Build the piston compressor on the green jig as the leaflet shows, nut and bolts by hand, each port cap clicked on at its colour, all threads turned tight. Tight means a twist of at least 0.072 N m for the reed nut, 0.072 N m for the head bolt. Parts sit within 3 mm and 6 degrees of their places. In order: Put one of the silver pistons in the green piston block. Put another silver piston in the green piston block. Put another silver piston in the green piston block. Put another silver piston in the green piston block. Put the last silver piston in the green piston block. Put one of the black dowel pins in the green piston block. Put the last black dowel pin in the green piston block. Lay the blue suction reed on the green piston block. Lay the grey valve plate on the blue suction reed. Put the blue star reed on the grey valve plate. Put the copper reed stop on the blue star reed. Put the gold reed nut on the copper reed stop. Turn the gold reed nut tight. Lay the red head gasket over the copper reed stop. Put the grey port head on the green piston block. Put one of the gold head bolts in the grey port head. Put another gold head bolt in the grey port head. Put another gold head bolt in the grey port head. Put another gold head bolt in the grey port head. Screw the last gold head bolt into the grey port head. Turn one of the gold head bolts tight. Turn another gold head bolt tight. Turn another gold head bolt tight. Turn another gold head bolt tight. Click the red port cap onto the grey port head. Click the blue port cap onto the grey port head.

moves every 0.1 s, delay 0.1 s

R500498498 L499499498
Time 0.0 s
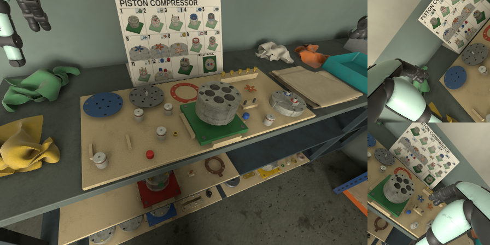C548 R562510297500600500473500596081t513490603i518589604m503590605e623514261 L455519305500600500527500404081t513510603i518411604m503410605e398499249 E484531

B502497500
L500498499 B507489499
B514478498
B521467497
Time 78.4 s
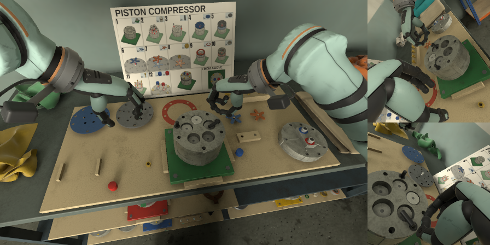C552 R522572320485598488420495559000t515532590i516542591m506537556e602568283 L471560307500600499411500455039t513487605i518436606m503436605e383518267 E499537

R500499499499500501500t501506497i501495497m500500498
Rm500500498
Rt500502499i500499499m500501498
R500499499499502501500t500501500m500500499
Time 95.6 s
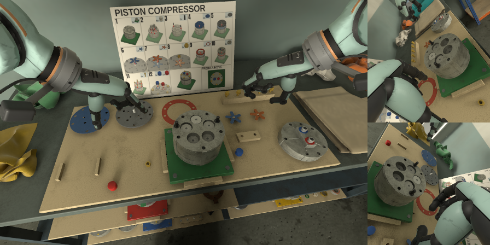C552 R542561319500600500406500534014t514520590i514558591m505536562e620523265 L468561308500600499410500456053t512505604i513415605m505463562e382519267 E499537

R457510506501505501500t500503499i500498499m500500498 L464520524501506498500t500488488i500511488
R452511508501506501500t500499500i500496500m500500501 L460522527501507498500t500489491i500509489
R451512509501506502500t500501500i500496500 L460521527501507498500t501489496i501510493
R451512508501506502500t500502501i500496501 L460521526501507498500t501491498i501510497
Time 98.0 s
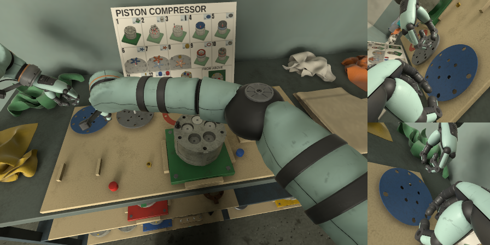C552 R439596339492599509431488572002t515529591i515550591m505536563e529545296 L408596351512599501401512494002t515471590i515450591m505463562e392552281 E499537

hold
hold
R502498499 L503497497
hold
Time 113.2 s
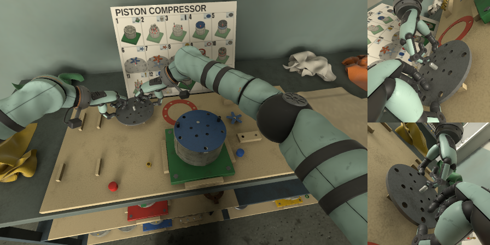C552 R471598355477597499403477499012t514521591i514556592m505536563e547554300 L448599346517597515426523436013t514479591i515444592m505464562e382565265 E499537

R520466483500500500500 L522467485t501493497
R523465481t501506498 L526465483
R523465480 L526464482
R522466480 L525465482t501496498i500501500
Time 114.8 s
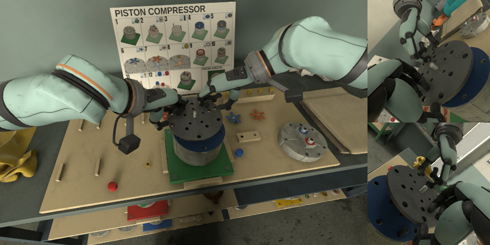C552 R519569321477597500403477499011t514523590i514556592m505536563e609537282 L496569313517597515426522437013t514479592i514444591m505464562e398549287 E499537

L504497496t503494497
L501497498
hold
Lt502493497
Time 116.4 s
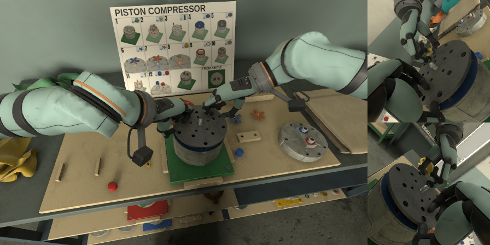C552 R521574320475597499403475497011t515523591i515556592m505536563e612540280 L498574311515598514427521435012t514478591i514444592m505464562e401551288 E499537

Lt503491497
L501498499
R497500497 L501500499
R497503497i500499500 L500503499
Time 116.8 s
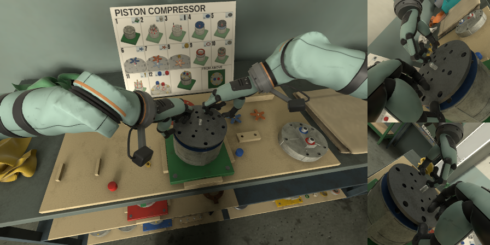C552 R521575320475597499403475497011t514522591i515556592m505536563e612540280 L498574311515598514427521435012t514478591i514444592m505464562e401552288 E499537

R497503497 L500504499
R497503498 L500503499
R499501499 L499501499
R502498499 L497498498
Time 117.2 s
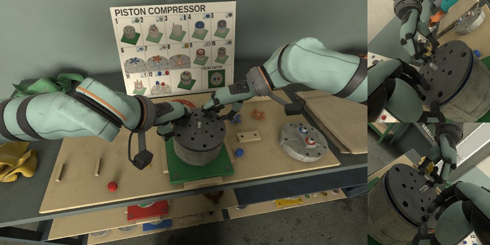C552 R520577320475597499403475497011t514523591i515556592m505536563e612541280 L497577311515598514427521435012t514478591i514444592m505464562e401553288 E499537

R505497500t502508498 L494497497
R507495502t501504499i499503500 L491495496
R508488506500502498500t500497501i499508500 L491487497500501501500t501495497i500501500
R509484510499505497500t498490502i499507500 L489479497499502502500t500498498
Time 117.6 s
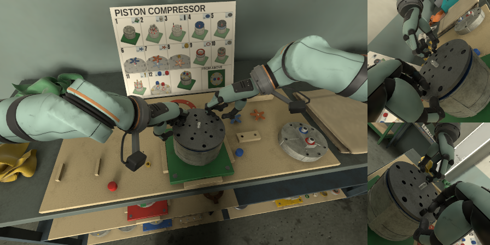C552 R523575322476597499403476498007t516528590i514559592m505536563e613540279 L494574310515598514427521435004t517471589i514444592m505464562e397551286 E499537

R517496519500510495500t498489502 L478477496496506505500t498505502
R525512528500515492500t498492501i500501500 L466478495494511507500t498506502e476478481
R525526529499518491500t499496499 L461478494494513508500t498506502e476482478
R522534526499518491500 L462479494494512508500e479481479
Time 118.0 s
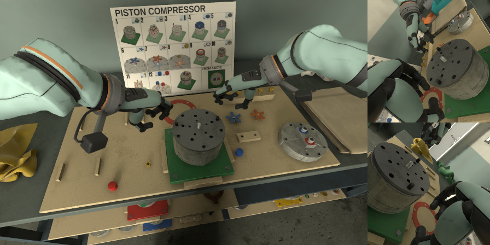C552 R533580333486599501403486519020t514517592i514563592m505536563e613538278 L481565308507600506417510445009t515475590i514445592m505464562e388541279 E499537

R521537525499517491500 L469483495495510507500
R521536524499517492500 L478487496496508505500
R517529519499514494500 L489492497
R512521513499510495500 L496497498499501501500
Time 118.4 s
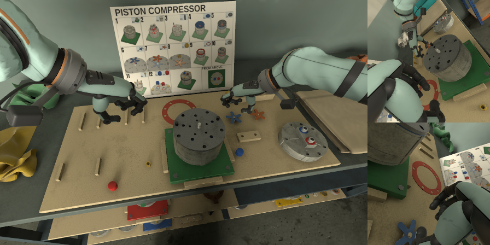C552 R542594342496600500408496540021t514517591i514563592m505536563e613540279 L471560307501600501411501454011t515477591i514445592m505464562e384536274 E499537

R507511506
R502502501
hold
hold
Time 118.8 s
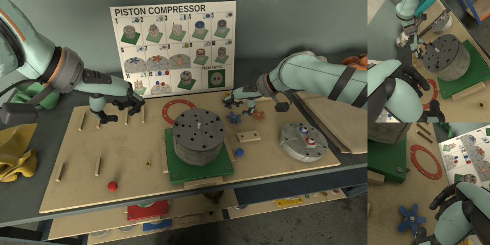C552 R544598345499600500411500545021t514517591i514563592m505536563e612542280 L471560306500600500411500455011t515477591i514445592m505464562e383536273 E499537

hold
hold
R499498500
R498498500 L499499499
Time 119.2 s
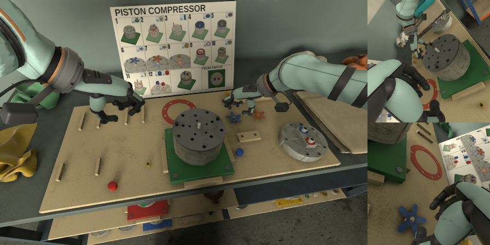C552 R544598345500600500411500545021t514517591i514563592m505536563e611542280 L471560306500600500411500455011t515477591i514445592m505464562e383536273 E499537

hold
R500499499500501500500
hold
hold
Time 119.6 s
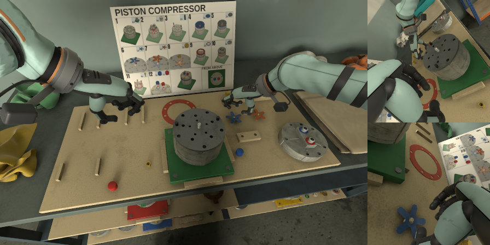C552 R544598345500600500411500546021t514517591i514563592m505536563e611542281 L471560307500600500411500455011t515477591i514445592m505464562e383536273 E499537

R500505498
R499511498501500500500
R499512499e498506501
R500510499e497505502
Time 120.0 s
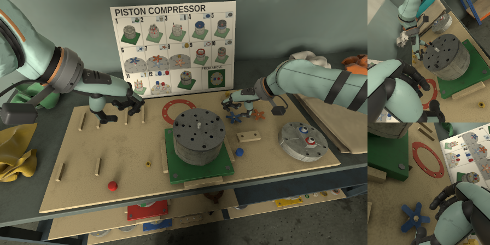C552 R544603345499600500411499546021t514517591i514563592m505536563e611544281 L470560307500600500411500455011t515477591i514445592m505464562e383536273 E499537

R500505499e498504502
R500501499e499502501
hold
Rt500503500i500497500
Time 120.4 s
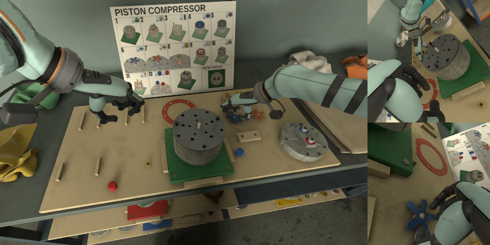C552 R544604345499600501411499546021t514517591i514563592m505536563e611545281 L471560307500600500411500455011t515477591i514445592m505464562e383536273 E499537

Rt500505500i500495500
Ri500495500
Ri500495500
Ri501495500
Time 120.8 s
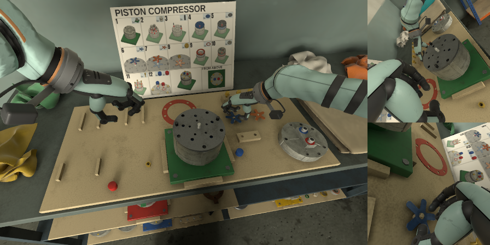C552 R544604345499600501411499546014t514521591i514558592m505536563e611545281 L470560307500600500411500455011t515477591i514445592m505464562e383536273 E499537

Rt500501500i500495500
Rt501502500i501495500
Rt500500499i500499499
Rt500502499i501497498m500500498
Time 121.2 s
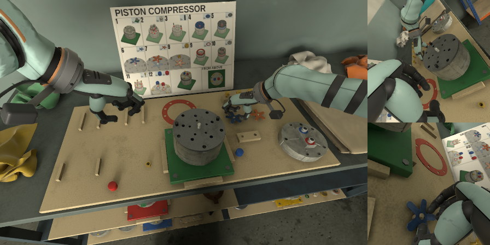C552 R544604345500600501411499546011t514521591i515554592m505536563e611545281 L471560307500600500411500455011t515477591i514445592m505464562e383536273 E499537

Rm500500497
Rt500504499i501496499
Rm500500497
Ri500496499
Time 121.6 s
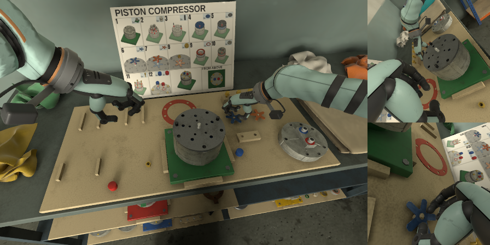C552 R544604345500600501411499546010t515522591i515554591m505537560e611545281 L470560307500600500411500455011t515477591i514445592m505464562e383536273 E499537

Rm500500497
R500499499t500501499i500497499
R500497499t500502499
R498485498t500501499
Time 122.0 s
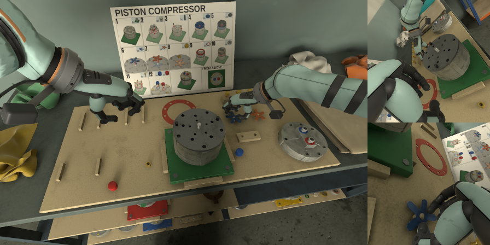C552 R544604345500600500411499546010t515523591i515553592m505537557e611544281 L470560307500600500411500455011t515477591i514445592m505464562e383536273 E499537

R496471496
R492460491t500502499i501497499
R488452487
R486448485
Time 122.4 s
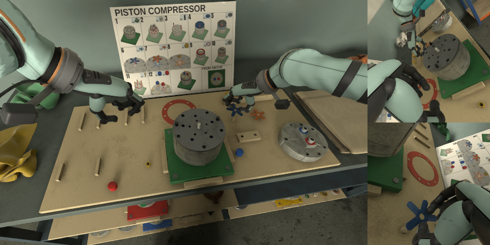C552 R540588342500600501411499546009t515523591i515552592m505537556e612536280 L470560307500600500411500455011t515477591i514445592m505464562e383536273 E499537

R485449485t500502499i500497499e496475500
R481453482t500503499i500496499e494476501
R477458478e492477502
R470473471t500503499i500496499m500501499
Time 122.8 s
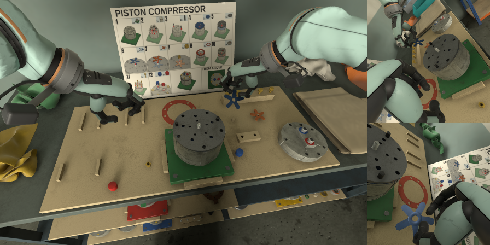C552 R534570336500600501411499546005t515525590i515550591m505537556e611528279 L470560307500600500411500455011t515477591i514445592m505464562e383536273 E499537

R464490466t500503499m500501498
R463504464499499500500t500503501i500497501m500500506
R464511466t500503501i500497501
R472511473t500503501i501496501
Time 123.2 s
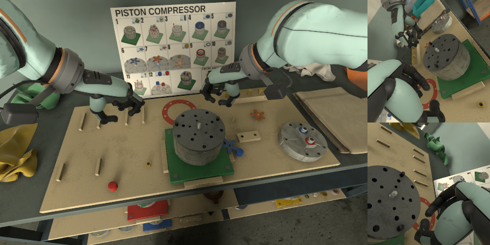C552 R518567322500600500411500546001t515528590i516547591m505536558e607522281 L471560307500600500411500455011t515477591i514445592m505464562e383536273 E499537

R487506486t500504500i501496500
R497501496t499504500i500497500
Rt500504500
Rt500501500i499503500
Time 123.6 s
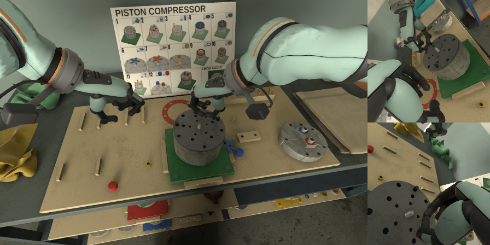C552 R512570317500600500411500546000t514532591i516543592m505537562e604522284 L471560307500600500411500455011t515477591i514445592m505464562e383536273 E499537

R503492499500501500500t500494500i499509500
R506483499500503500500t500488501i499514500
R517487499500510500500t499485501i498516500
R532500499500519500500
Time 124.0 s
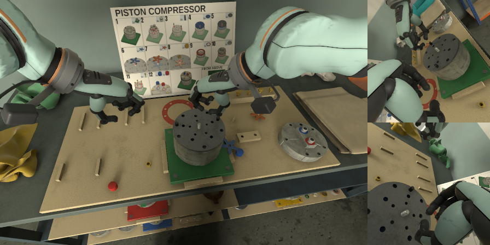C552 R515566317500600500413500549007t514525591i515554592m505537562e605520283 L471560307500600500411500455011t515477591i514445592m505464562e383536273 E499537

R541513500500524500500t499493500
R541522500500526500500t500497499
R533530500500527499500
R524536499500527499500
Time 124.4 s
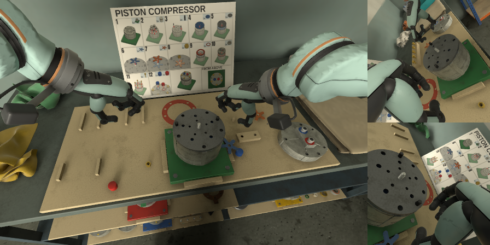C551 R531574317499600500437500578020t514517591i514562592m505537562e614520273 L470560307500600500411500455011t515477591i514445592m505464562e383536273 E499537

R514540499500526500500
R505542499500525500500
R501536499500521499500
R500527499501515499500
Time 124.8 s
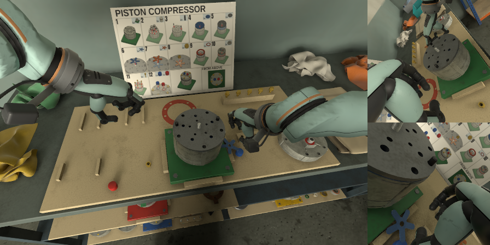C552 R537592317499600499471500596021t514516591i514562592m505537562e615527275 L470560307500600500411500455011t515477591i514445592m505464562e383536273 E499537

R499515499501509499500
R499504499
hold
hold
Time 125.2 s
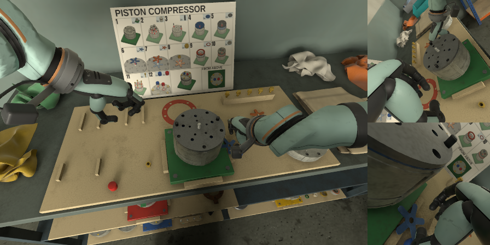C552 R537598317500600500483500598021t514516591i514562592m505537562e611532280 L471560307500600500411500455011t515477591i514445592m505464562e383536273 E499537

R500506499
R500513499
R499514499
R500511499
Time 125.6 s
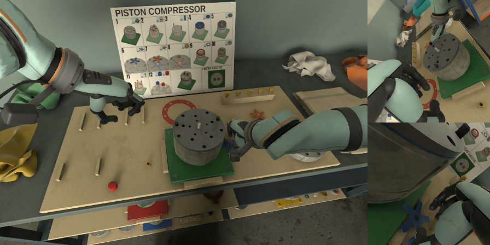C552 R537602317500600500482500598021t514516591i514562592m505537562e611534280 L470560307500600500411500455011t515477591i514445592m505464562e383536273 E499537

R500505499
Rt500502501i500497500
R500502500t501504501i501495500
Rt501504501i501495499
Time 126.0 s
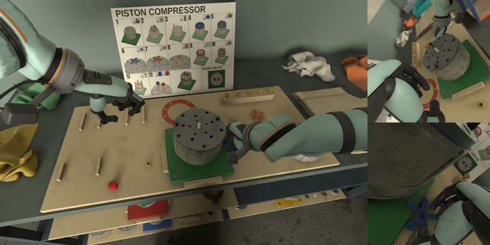C551 R537604317500600500482500598019t513517589i514561592m505537562e611536281 L471560307500600500411500455011t515477591i514445592m505464562e383536274 E499537

Ri501495500
Ri501495500
Rt501502502i499500500
Rt501502502
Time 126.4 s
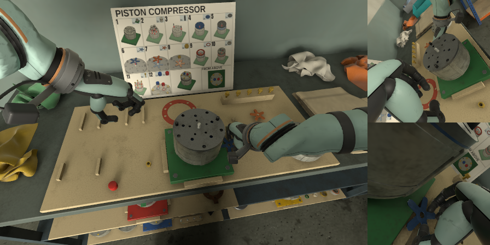C551 R537604317500600500482500598013t513521588i515556592m505537562e611536281 L471560307500600500411500455011t515477591i514445592m505464562e383536274 E499537

Rt501503502
Rt501503502
Rt501503502
Rt501503502
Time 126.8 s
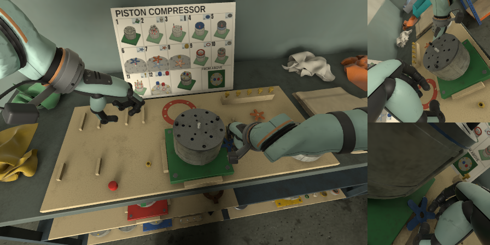C551 R537604317500600500482500598011t514523588i514557592m505537562e611536281 L471560307500600500411500455011t515477591i514445592m505464562e383536274 E499537

Rt501499502i500499500
Rt501500501i501497499m500500499
Rt501501501i501495498m500500497
hold
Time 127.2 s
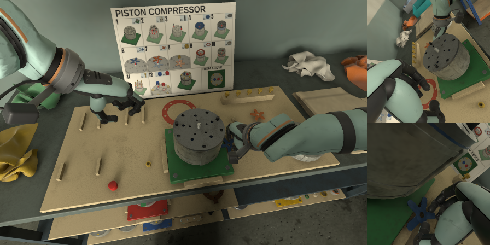C551 R537604317500600500482500598010t514524588i515556591m505537562e611536281 L470560307500600500411500455011t515477591i514445592m505464562e383536274 E499537

Rt501502501m500500497
Ri500497499m500500497
hold
Rm500500497
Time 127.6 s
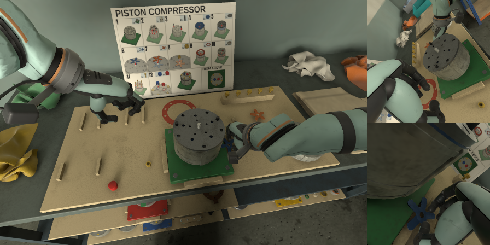C551 R537604317500600500482500598010t514524588i515556591m505537558e611536281 L471560307500600500411500455011t515477591i514445592m505464562e383536274 E499537

hold
hold
hold
hold
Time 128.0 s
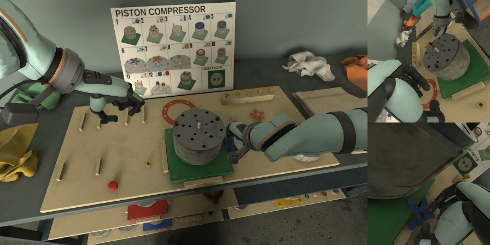C551 R537604317500600500482500598010t514524588i514556591m505537555e611536281 L471560307500600500411500455011t515477591i514445592m505464562e383536274 E499537

R500500500
R500498500
R500494500
R500490500e499491500
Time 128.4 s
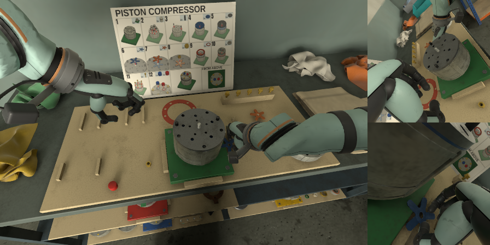C552 R537603317500600500482500598008t514525589i515554590m505537555e611535281 L471560307500600500411500455011t515477591i514445592m505464562e383536273 E499537

R500491499t500502500i500497500m500501499
Rt500502500
Rt500503501i500497501m500499508
Ri500497501m500499508
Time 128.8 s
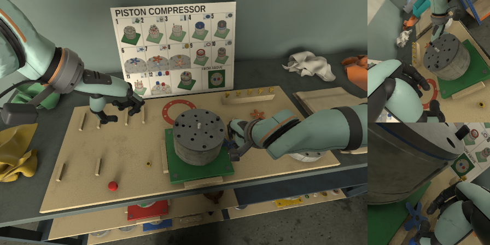C552 R537601317500600500482500598005t514527589i515551590m505538555e611533281 L471560307500600500411500455011t515477591i514445592m505464562e383536273 E499537

Rt500503501i500496501
Rt500503500i500496500
Rt500503500i500495500
Rt500503500i501495500
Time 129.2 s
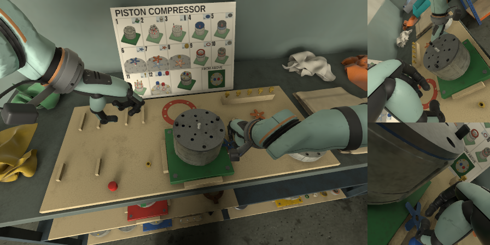C552 R537601317500600500482500598000t514530590i515547592m505536562e611533281 L471560307500600500411500455011t515477591i514445592m505464562e383536273 E499537

Rt500503500i501496500
R500497499t500495500i499508500
R500495499t500488501i498515500
R500494499t499486500i497517500
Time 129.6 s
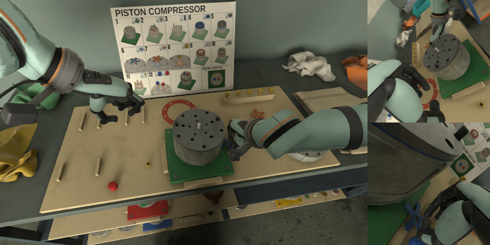C552 R537600317500600500482500598000t515530591i516548592m505537562e611533281 L470560307500600500411500455011t515477591i514445592m505464562e383536273 E499537

R500493499t499489500i498512500
R500493499
hold
hold
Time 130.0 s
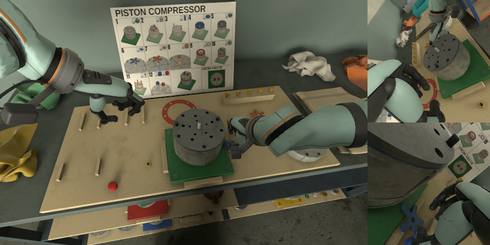C552 R537598317500600500482500598020t514517591i513563592m505537562e611531280 L471560307500600500411500455011t515477591i514445592m505464562e383536273 E499537

hold
R501501500496500503500
R502503500492501507500
R502503500491501508500
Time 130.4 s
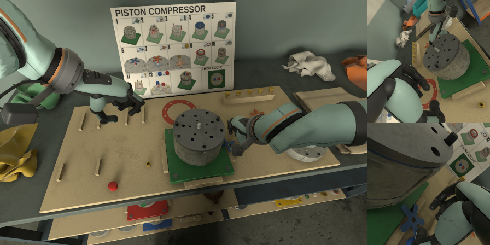C552 R537599317497600496482504598021t513517591i513563592m505537562e612531279 L471560307500600500411500455011t515477591i514445592m505464562e383536273 E499537

R502503501491500508500
R502504501491501508500
R502503500491501507500
R501501500495500505500
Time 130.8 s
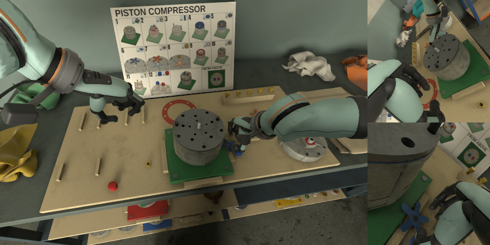C552 R537601317485597482483515597021t513517591i513563592m505537562e614532277 L470560307500600500411500455011t515477591i514445592m505464562e383536273 E499537

R501499500499500502500
hold
hold
R499502497t500498500
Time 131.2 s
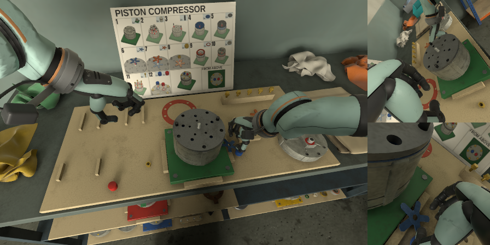C552 R537601318482596479482518597021t513517591i513563592m505537562e615532276 L470560307500600500411500455011t515477591i514445592m505464562e383536273 E499537

R498505496
R498506497t500499500
R499505497
R499502498
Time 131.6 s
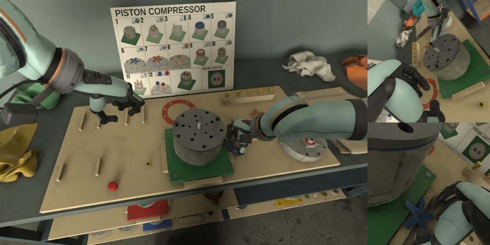C552 R537604316482596479482518597022t514515591i513563592m505537562e615534276 L470560307500600500411500455011t515477591i514445592m505464562e383536273 E499537

hold
R500499499
Rt500503500i500497500
Rt501505500i501495500
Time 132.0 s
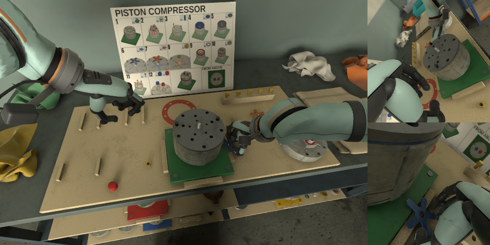C552 R537604316482596479482518597021t514516591i513563592m505537562e615534276 L471560307500600500411500455011t515477591i514445592m505464562e383536273 E499537

Ri501495500
Ri501495500
Rt500502500i500495500
Rt500502500i501495500
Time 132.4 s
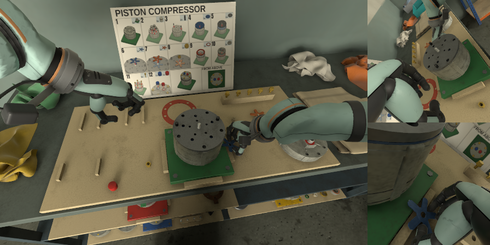C552 R537604316482596479482518597014t514520591i514557592m505537562e615534276 L470560307500600500411500455011t515477591i514445592m505464562e383536273 E499537

Rt500503500i501494500
Rt500499499i500499499
Rt500501499i500498498m500500499
Rt500504498i500496497m500500497
